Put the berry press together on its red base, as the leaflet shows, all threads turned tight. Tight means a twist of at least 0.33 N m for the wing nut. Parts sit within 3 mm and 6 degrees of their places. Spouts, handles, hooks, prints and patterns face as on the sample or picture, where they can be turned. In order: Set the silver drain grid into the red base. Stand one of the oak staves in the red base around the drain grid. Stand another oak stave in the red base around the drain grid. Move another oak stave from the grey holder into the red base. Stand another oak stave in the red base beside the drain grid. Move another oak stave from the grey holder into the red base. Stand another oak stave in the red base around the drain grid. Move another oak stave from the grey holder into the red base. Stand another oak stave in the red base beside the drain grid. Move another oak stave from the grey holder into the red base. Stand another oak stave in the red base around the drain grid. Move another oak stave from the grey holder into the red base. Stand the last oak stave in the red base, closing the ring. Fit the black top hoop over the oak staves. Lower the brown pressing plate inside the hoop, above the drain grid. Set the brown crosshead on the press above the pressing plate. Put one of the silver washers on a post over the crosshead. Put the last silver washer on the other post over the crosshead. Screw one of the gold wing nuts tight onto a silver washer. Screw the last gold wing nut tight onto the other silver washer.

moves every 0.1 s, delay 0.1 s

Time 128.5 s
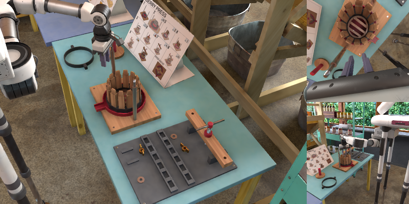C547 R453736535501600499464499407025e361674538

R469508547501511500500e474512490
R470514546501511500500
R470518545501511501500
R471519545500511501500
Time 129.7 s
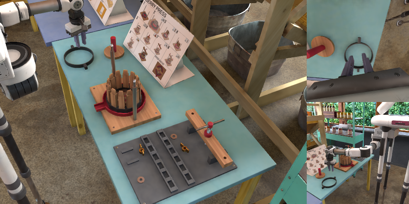C547 R417758592501600499425500433025e348691534

R471521544501511500500
R472521545501510500500
R473522542501510500500
R476526537501509501500
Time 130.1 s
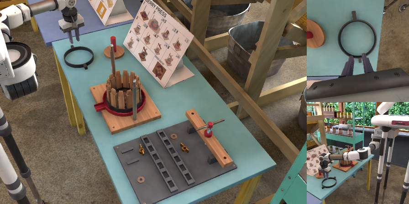C547 R406767611502600499416501445025e354696537

R483527527501507501500
R493525514
R499518504
R501509501
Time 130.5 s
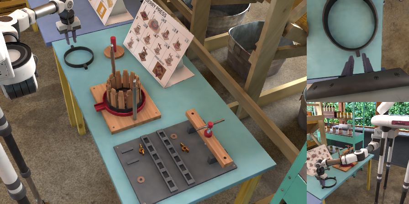C547 R402777618501600500413501451025e360702539

hold
hold
hold
R500508499500501500500
R500516499
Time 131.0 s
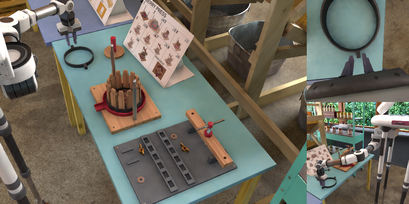C547 R402778618501600500413501450025e360703539

R500520499
R501517500
R501510500
hold
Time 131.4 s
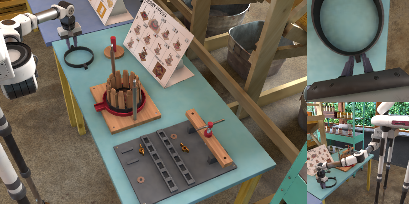C547 R402785618501600500413501451025e362706539

hold
R500500500500500500475
hold
hold
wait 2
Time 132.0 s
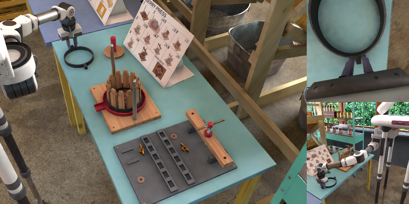C547 R402786618501600500413501451013e362706539

hold
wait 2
Re499507498
Re500514498
Re500519496
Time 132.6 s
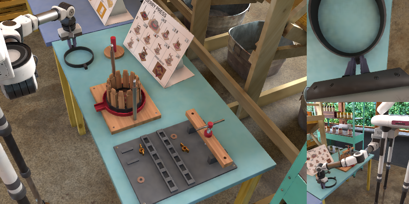C547 R402786618501600500413501451013e361709538

Re501519496
R500498500e501518495
R500489499e498507497
R501477495500498499500
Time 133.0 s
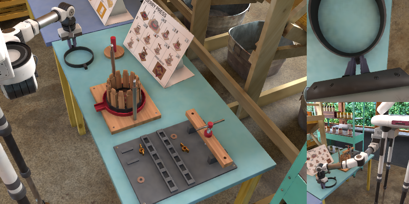C547 R402785618500600501413501451013e361715537

R502467483499494499500
R505463469499490499500
R508463459499487500500
R509464454499485500500
